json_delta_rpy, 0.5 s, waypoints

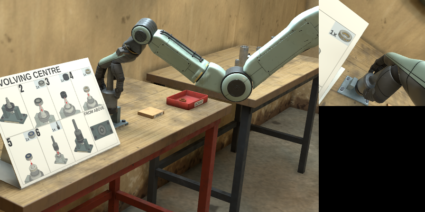R 778 90 953, 0 1 -100, 94 -35 0, 48, tips 20 22 149, 31 89 150, 8 89 150, -14 51 67. Camera 73 1704 1500, 29 -90 -32, -94 -33 7

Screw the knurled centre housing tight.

{"arm": {"position": {"x": -1.2, "y": 0.7, "z": 0.1}, "rotation": {"roll": -0.6, "pitch": 0.2, "yaw": -36.8}, "grip": 0.44, "thumb": {"thumb_x": 0.1, "thumb_y": -1.1, "thumb_z": 0.0}, "index": {"index_x": 0.2, "index_y": 2.1, "index_z": 0.2}, "middle": {"middle_x": 0.1, "middle_y": 2.3, "middle_z": 0.3}, "ring": {"ring_x": 0.0, "ring_y": 0.0, "ring_z": 1.0}}}
